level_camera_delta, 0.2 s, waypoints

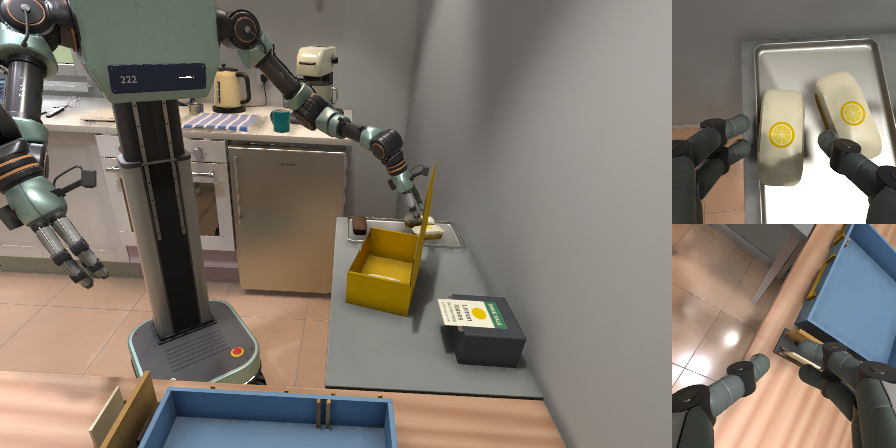R -343 341 479, 50 86 -13, 44 -38 -81, 23, tips 0 -21 145, 12 20 146, -12 20 146. L 272 513 1082, 49 87 -7, -15 0 -99, 56, tips 0 37 146, 12 -36 147, -12 -36 147. Base. Camera 562, 2 46 89, 100 -4 0

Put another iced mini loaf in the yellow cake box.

R500500500500500500501t500500500i500500500m500500500 L502513500500500500498t500498500i500501500m500501500 B500500500
